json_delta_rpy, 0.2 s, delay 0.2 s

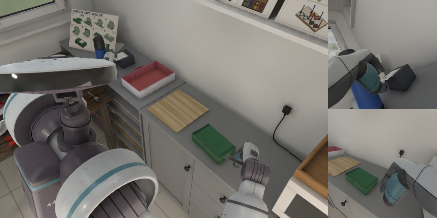R 612 -176 982, 7 44 -90, 96 22 18, 0, tips 30 54 100, 26 60 154, 9 54 93. L 679 948 900, 56 53 -63, -46 -44 -77, 41, tips 22 -27 153, 30 -88 155, 6 -88 154. Base. Camera -77 -515 1958, 46 56 -69, 77 -64 -1

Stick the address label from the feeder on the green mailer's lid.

{"left": {"position": {"x": -0.4, "y": 0.2, "z": -0.1}}}
